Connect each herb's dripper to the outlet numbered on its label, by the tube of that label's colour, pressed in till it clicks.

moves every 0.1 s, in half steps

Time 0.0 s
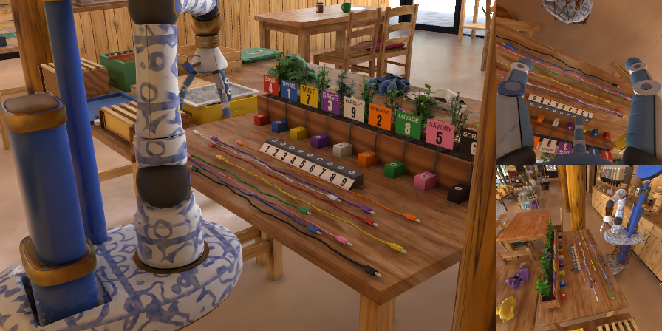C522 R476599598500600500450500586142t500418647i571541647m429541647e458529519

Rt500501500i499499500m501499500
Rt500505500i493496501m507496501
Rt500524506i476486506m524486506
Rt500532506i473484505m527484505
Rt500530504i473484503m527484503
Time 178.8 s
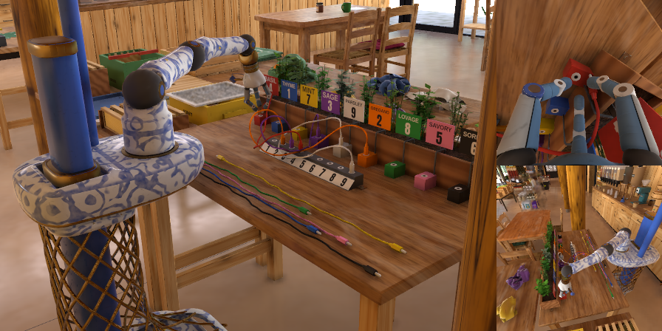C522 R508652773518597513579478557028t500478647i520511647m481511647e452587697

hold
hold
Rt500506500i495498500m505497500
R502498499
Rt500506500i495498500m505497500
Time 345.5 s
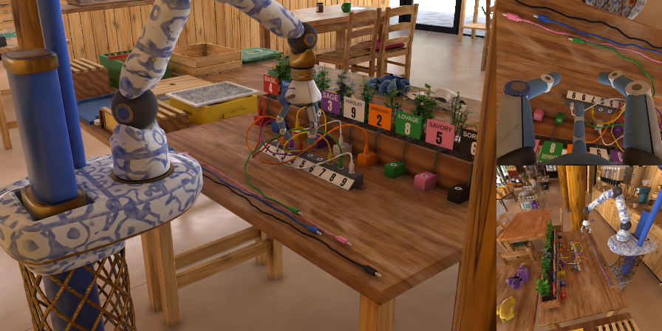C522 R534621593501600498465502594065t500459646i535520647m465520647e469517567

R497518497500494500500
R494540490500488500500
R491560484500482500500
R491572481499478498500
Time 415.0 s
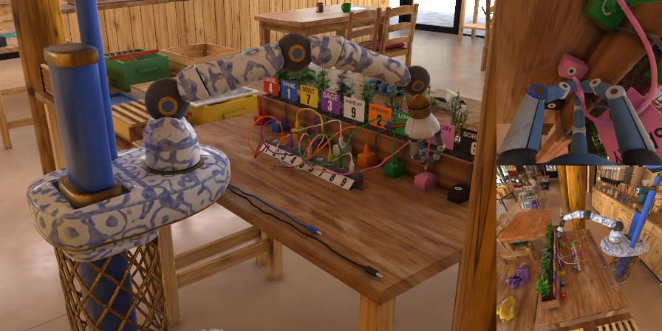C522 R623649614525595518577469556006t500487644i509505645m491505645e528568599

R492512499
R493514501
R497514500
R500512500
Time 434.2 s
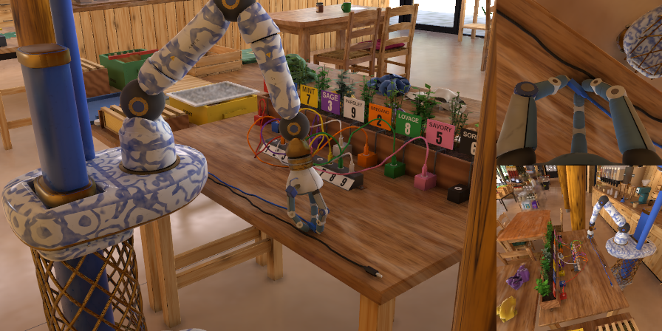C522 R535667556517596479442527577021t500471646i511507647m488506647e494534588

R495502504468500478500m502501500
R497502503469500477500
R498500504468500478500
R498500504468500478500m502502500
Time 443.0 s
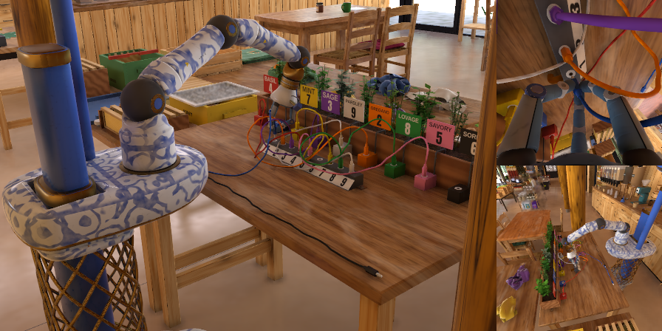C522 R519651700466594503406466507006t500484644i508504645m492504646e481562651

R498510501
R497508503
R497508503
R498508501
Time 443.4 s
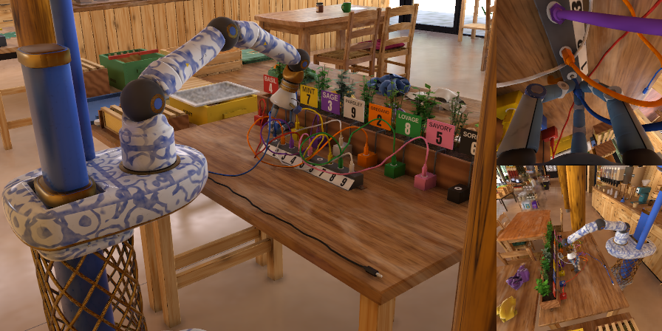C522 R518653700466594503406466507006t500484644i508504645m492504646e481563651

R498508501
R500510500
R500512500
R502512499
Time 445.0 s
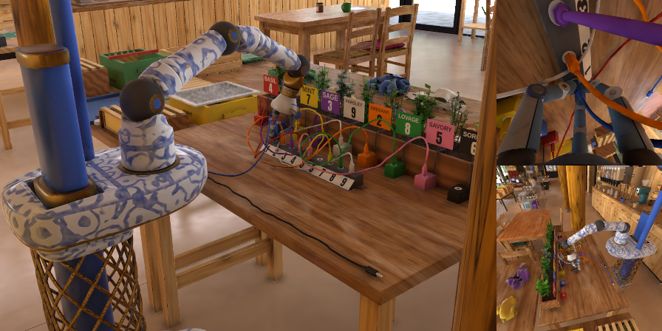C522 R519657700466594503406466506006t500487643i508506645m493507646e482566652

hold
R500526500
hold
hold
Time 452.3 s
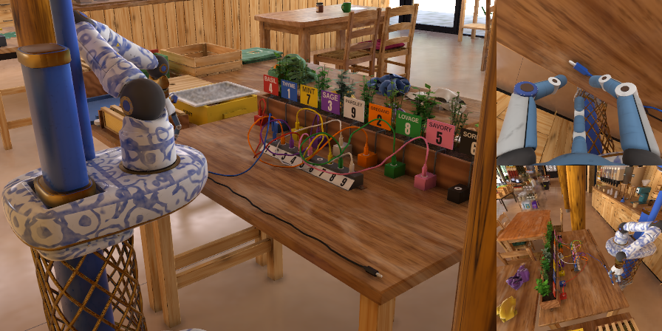C522 R424656698498600503562504422039t500470647i523513647m477513648e380553642

hold
hold
hold
hold
R505514503500506500500
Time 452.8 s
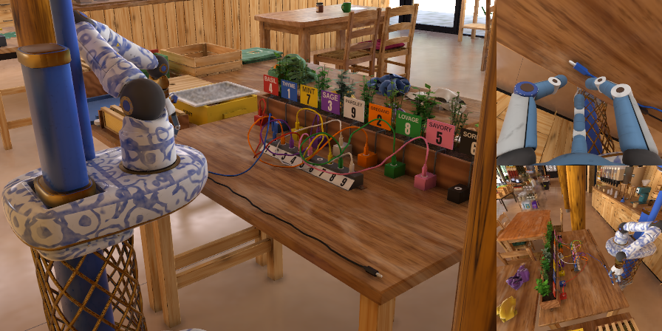C522 R424656698498600503562504422030t500470647i517510647m483510647e380553642

R511530509498510501500
R513536512500512500500
R512536511500510500500
R507528505500506500500
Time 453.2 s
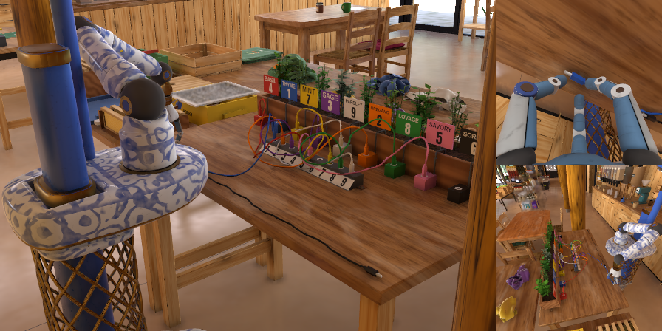C522 R426663700498600503556503417030t500470647i517510647m483510647e381558646

R501520502e498516507
R502516499e495514504
R502512499
R500510500
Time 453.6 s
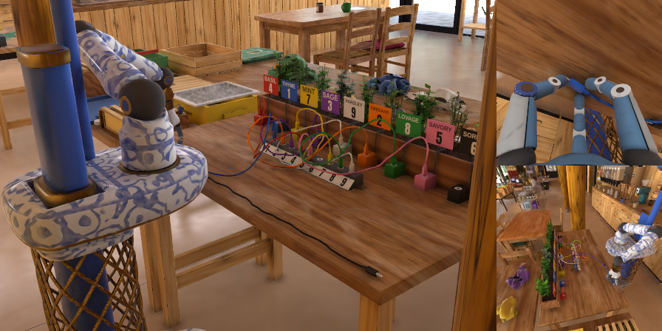C522 R427667701498600503555503417030t500470647i517510647m483510647e381561648

R500510500
hold
Rt500499501
Rt500498501
hold
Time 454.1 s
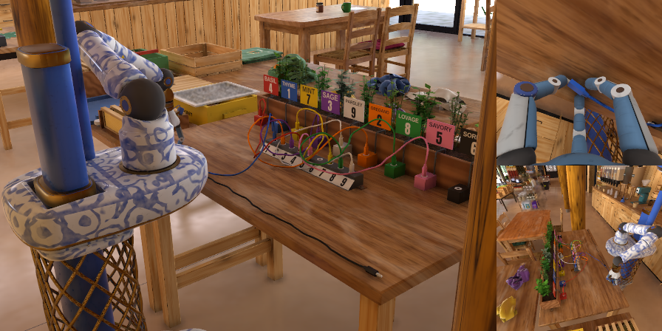C522 R427668701498600503555504417030t500470646i516510647m483510647e381561648

Ri497498500m503498500
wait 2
Rt500499501i497498500m503498500
Rm503498500
Rt500499502i497498500
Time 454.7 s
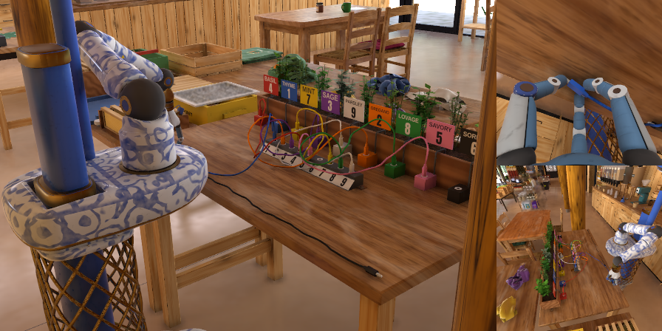C522 R427668701498600503555504417024t500470646i513508647m487508647e381561648

Ri496497500
Rt500500501i496497499m503499499
Ri495497498m504498499
Rt500500499m505498498
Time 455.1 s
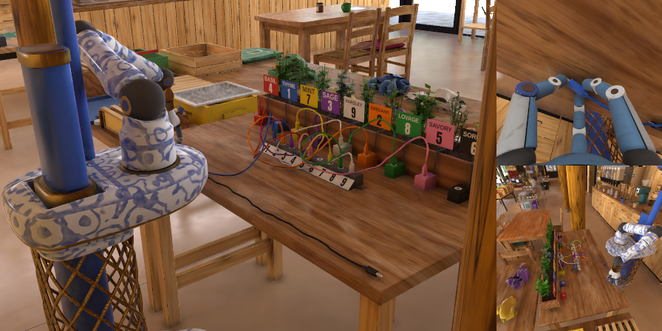C522 R427667701497600504555504417023t500470647i512507648m487507647e381561648

Ri497498498m506497498
Rt500500498i498499498m506497497
Ri499500499m506498497
R500506500501502502500
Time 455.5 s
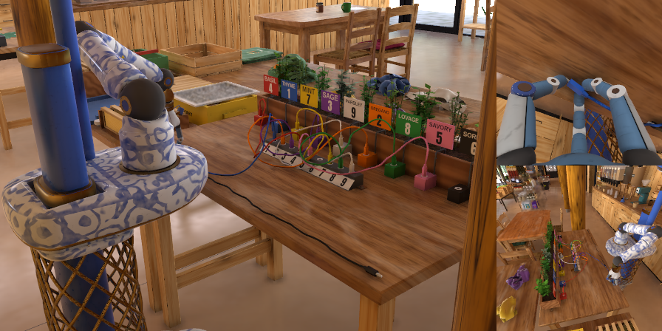C522 R427668701498600503555504417022t500469645i512506647m489506647e381561648

R502504499512500508500
R503502495523500514500t500501502i499500500m499501500
R503500495528500520500t500503502m498501501
R503500495531500521500t500500502m497502501e538466507
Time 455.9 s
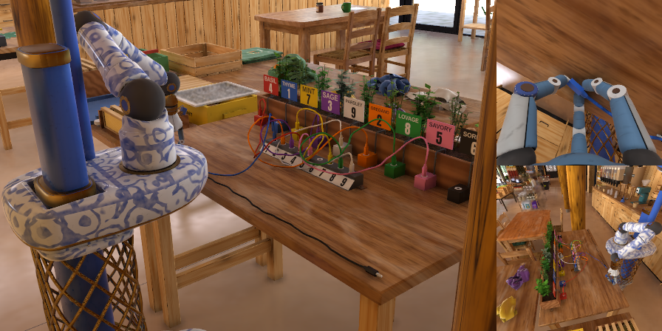C522 R427667700486597520553524419022t500471647i512507646m488506646e386555648

R503500495531500521500m498503501
R502498493531500521500t500498500m499503502
R503498495531500521500t500499499m500502501
R505500493531500521500m501501501e528514526
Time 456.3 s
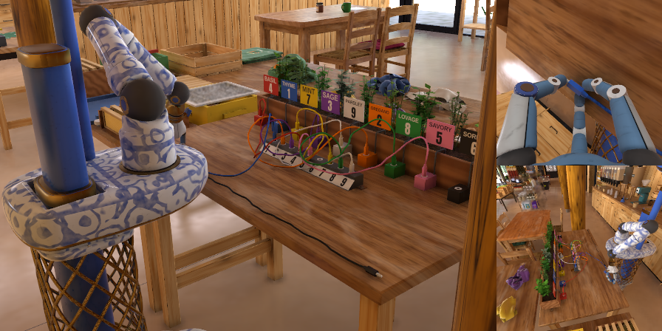C522 R427667700475589539549546426024t500469647i513507647m488508647e393551651

R505500493532500522500m502500500e529526533
R505500496532500522500m503499500e531532536
R505500496531500521500m503498499
R503500495531500521500m502497498
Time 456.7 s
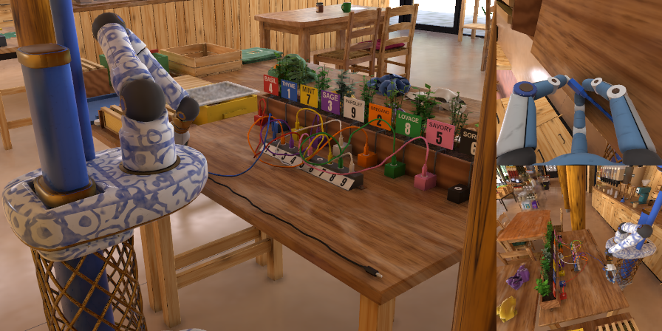C522 R427666699461571559539571441023t500469646i513507647m489507647e399558658

R503500495532500522500m500498499
R505500496528500520500m498499499
R503500497519498513500m498501500e529538525
hold
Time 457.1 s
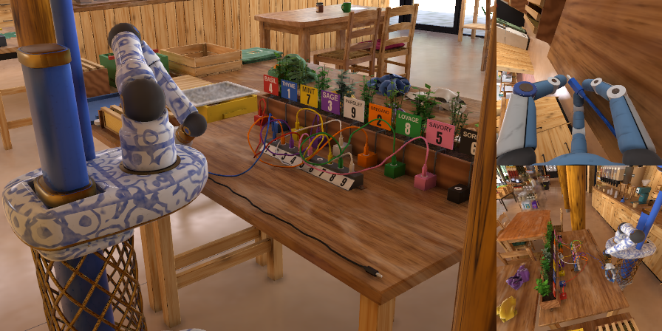C522 R428666699455555570531583454023t500469646i512507647m488506646e408566665

R499500498501500502500m500501500
hold
Rm501500500
Rm501500500
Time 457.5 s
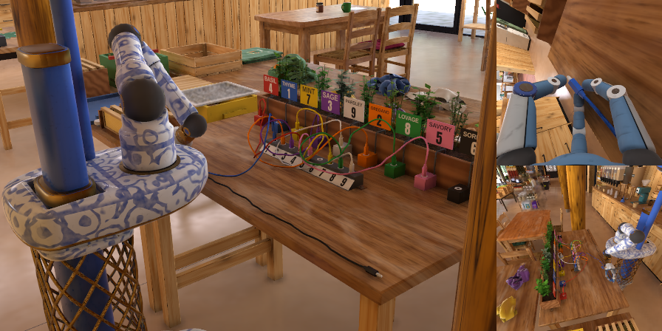C522 R428666699454555570530584454023t500469646i512507647m487507647e408567665

Rt500502500i497499500m503499500
Rt500504500i496498500m505498500
Rt500504500i495497500
Rt500504500i500500499m500500499
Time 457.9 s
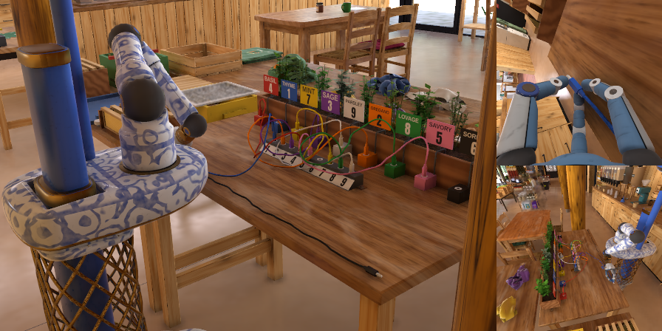C522 R428666699454555570530584454018t500473646i511505648m489506648e408567665

Rt500504500m500501499
Rt500504500i500501499
Rt500504501
Rt500504500
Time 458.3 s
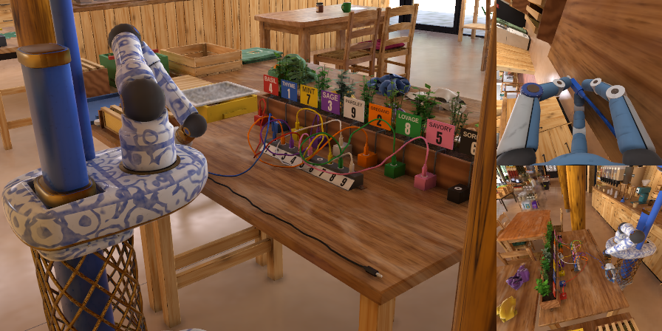C522 R428666699454555570530584454016t500478647i512506647m488507647e408567665

Rt500505500
Rt500506500
hold
hold
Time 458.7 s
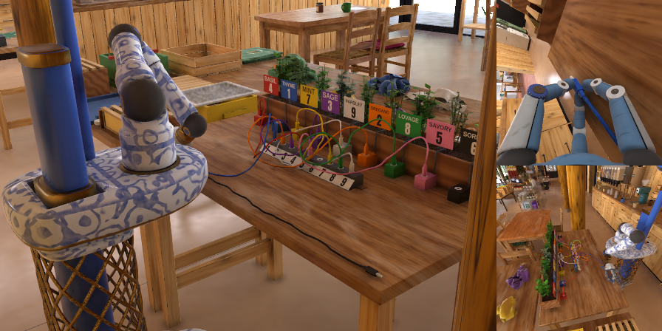C522 R428666699454555570530584454013t500483647i512507647m488507647e408567665

Rt500512493i483490489m517490489
Rt500524485i468482474m532481474
R500498500t500532476i461478459m539477459
R500494500t500530478i462479461m538479461
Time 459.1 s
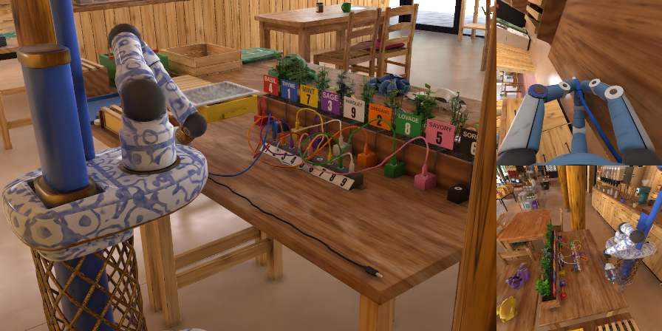C522 R428666699454555570530584454007t500486645i509505645m491505645e408567665

R500488500496500498500i463480462m537479462
R500478500489500494500t500529479
R498468501482500489500
R498460501478500484500e462428451
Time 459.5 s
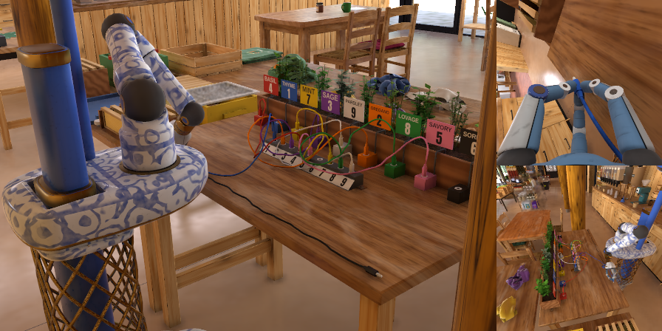C522 R428661699457563565534577447006t500487644i509505645m491505645e405559661

R500454503476500484500e460426442
R498454501477500486500
R498458501481500487500
R501474502489500491500
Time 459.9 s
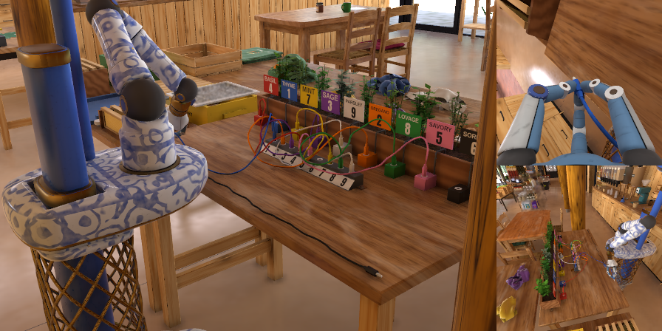C522 R428652699464576554542565437006t500487644i509505645m491505645e399545649

hold
Rm538480462
hold
R500496500
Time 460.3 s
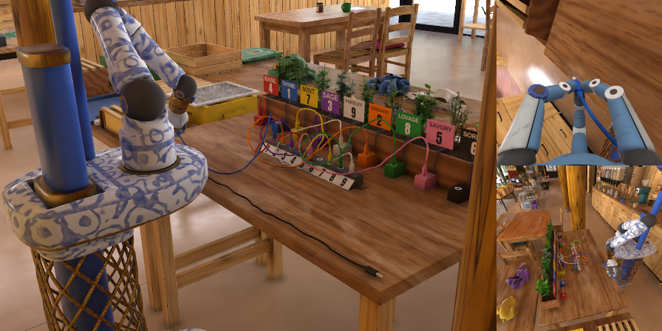C522 R428652699465577554542564436006t500487644i509505645m491505645e398543648

R504484505496494498500
R509468508493486495500
R514452509491480492500e511472480
R518440511489476491500e510470478
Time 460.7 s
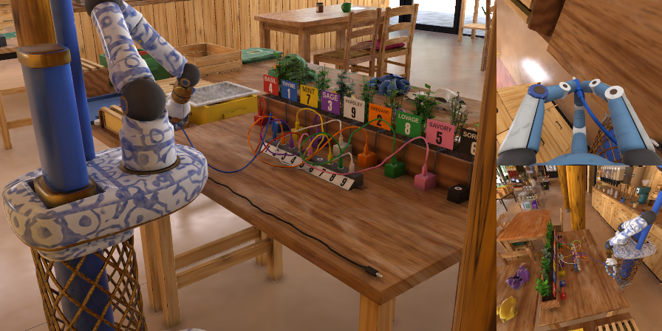C522 R430644700463581546552559438006t500487644i509505645m491505645e400539645

R523430514487472488500e511472480
R526428517485470486500e512478484
R530432519485468486500e513488494
R535440520487468485500e515500508
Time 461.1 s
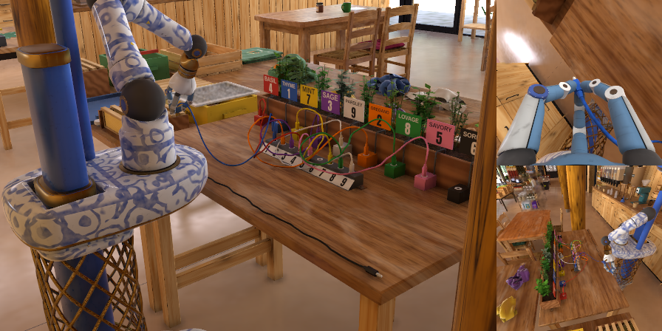C522 R435632703462587531568549445006t500487644i509505645m491505645e403534642

R542450524488468484500t500528480i462480462e517510520
R546460526491468484500e522518529
R552470529491466484500
R557476530491466484500
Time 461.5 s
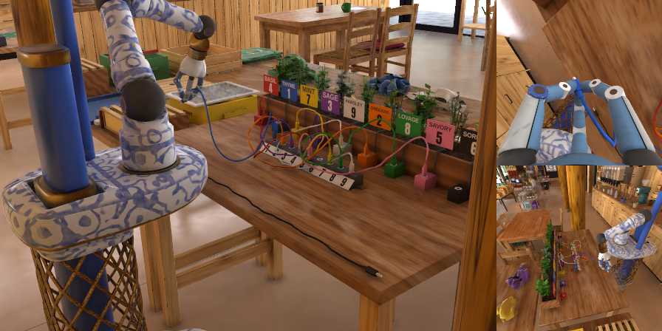C522 R446622708469594514586534462006t500487644i509505645m491505645e407537647

R562484531493468482500
R563488533496468483500
R563488533497468481500e534532536
R563488533497466481500e534534534
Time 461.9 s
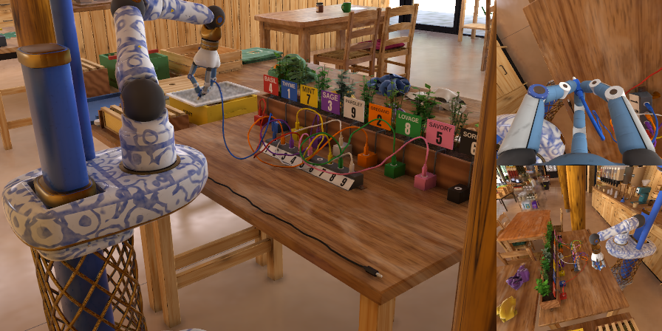C522 R460619715480598503596521483006t500487644i509505645m491505645e415543655

R563488533498466483500e536530527
R563488533500468482500e538528525
R562488531501468480500i462481462m539480461
R562488531501468480500
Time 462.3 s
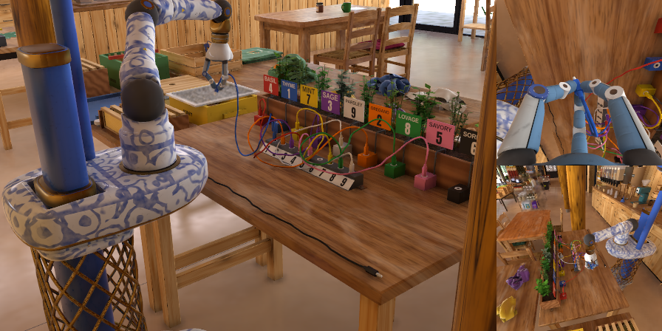C522 R474617722493600499599507507006t500487644i509505645m491506645e423550661

R563488533503468482500
R564488532506468482500
R563488530506468482500
R563488530507468481500
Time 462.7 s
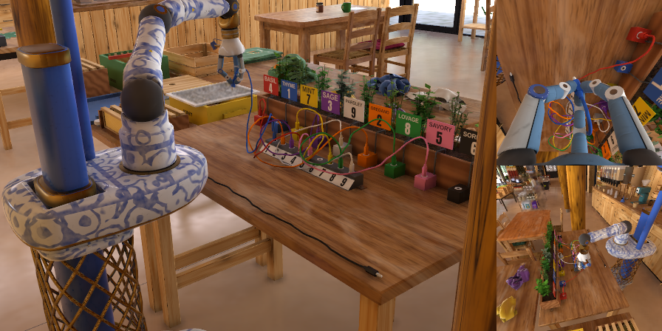C522 R486615727504600501596496527006t500487644i509505645m491506645e432554663

R563488530508466482500
R562488528508468482500t500529479i463478462m537478462e529516506
R556488525508472485500e527514506
R549490523508474488500
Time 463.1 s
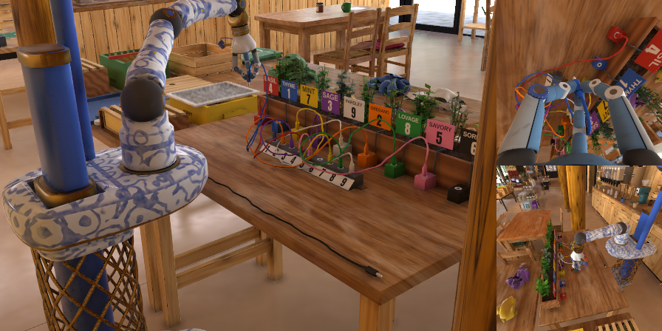C522 R501612734516598509585482550006t500487644i509505645m491505645e439557665

R540492518506480489500
R529494515506486492500
R515496508505492496500
hold
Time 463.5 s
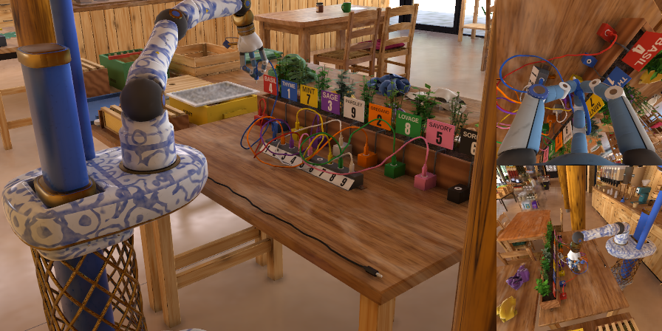C522 R506611737519597514579476557006t500487644i509505645m491505645e443558665

R502498499502500499500
hold
hold
hold
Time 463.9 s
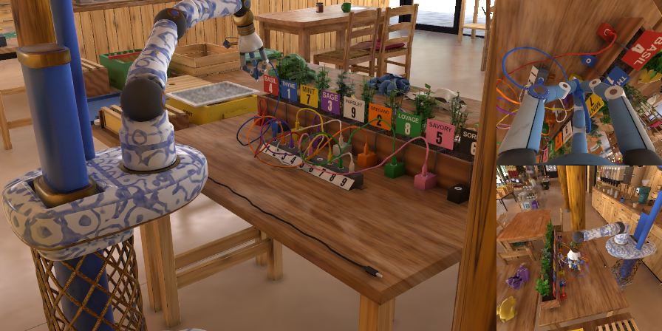C522 R506611737520597514579476557006t500487644i509505645m491505645e443557665

hold
hold
hold
hold
B503500500
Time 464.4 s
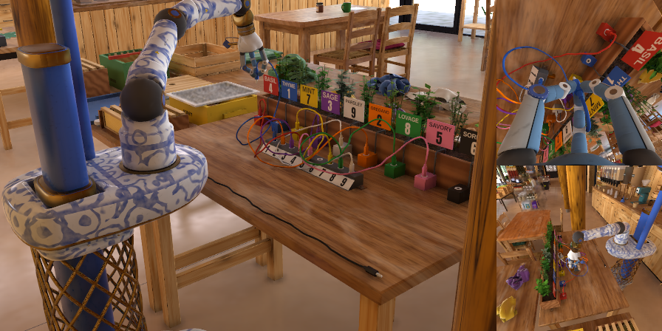C522 R506611737520597514579476557006t500487644i509505645m491505645e443557665

R500500500 B510500500
B520500500
B526500500
B526500500
